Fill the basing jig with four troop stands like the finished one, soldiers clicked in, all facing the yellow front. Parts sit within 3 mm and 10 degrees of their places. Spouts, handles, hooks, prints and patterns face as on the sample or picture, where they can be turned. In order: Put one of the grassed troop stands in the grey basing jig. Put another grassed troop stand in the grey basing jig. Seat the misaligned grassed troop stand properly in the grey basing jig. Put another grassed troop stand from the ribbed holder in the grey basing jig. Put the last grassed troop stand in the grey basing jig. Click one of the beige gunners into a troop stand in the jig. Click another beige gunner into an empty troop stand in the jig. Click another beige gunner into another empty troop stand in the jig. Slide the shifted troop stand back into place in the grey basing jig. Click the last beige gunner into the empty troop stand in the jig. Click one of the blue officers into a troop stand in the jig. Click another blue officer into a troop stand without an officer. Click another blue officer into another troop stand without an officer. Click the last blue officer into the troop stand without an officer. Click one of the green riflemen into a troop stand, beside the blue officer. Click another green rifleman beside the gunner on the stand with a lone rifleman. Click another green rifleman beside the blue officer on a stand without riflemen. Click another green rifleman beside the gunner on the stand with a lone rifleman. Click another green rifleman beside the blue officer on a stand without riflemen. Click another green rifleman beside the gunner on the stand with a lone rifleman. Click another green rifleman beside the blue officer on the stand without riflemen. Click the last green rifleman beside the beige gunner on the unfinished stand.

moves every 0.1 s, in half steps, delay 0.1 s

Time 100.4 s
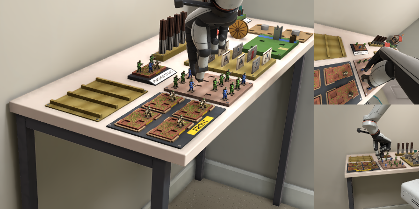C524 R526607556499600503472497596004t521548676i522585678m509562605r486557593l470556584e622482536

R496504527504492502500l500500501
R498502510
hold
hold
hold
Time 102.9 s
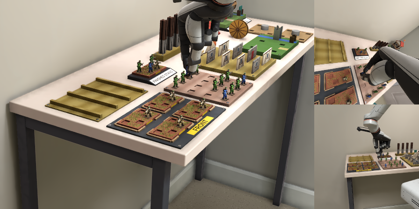C524 R520604551498600505470495595000t521552677i523580679m509562598r486558587l470557578e620483534

R448500412500504500500
R446500407
R445500409500502500500
R443500408497504501500
R448500412497504501500
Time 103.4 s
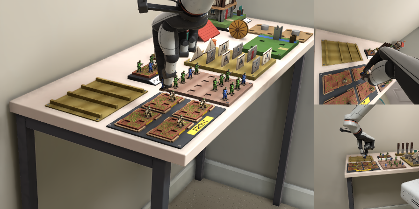C524 R505604526499600506474494596000t521552677i523580679m509562598r486558587l470557578e605494522

R452498417
R458498428499502502500
R473502454
R486506478
R498504495t501504499m500500499r500501499
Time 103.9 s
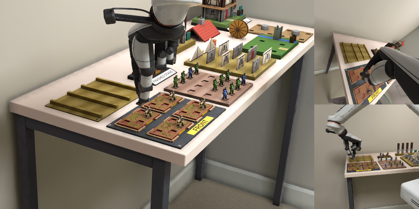C524 R495605509499600506476494597000t521552677i523580679m509562598r486558587l470557578e597504514

R500502500
hold
R503498503
hold
hold
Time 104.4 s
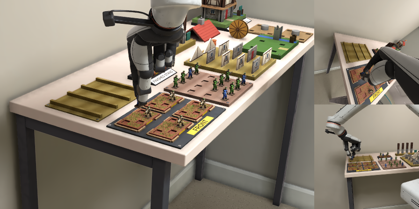C524 R495605509498600505475494597000t521552677i523580679m509562597r486558586l470557578e597504514

hold
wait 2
R504510500
R507522499500502500500
R505530498
R503530499
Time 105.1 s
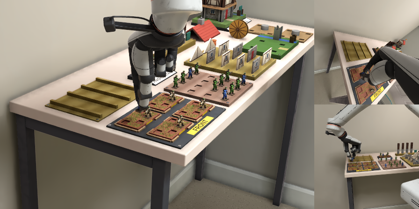C524 R495610509499600505476494597000t521552677i523580679m509562597r486558586l470557578e596506513

R504524502
R503516503
R501510503
R502508501
hold
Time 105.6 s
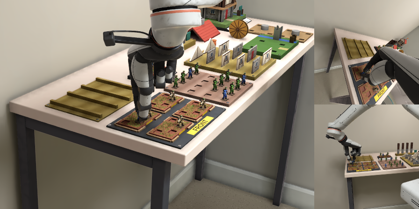C524 R495615509499600505476494597000t521552677i523580679m509562597r486558586l470557578e594508513

hold
hold
R504494502
R504490502
R503492503
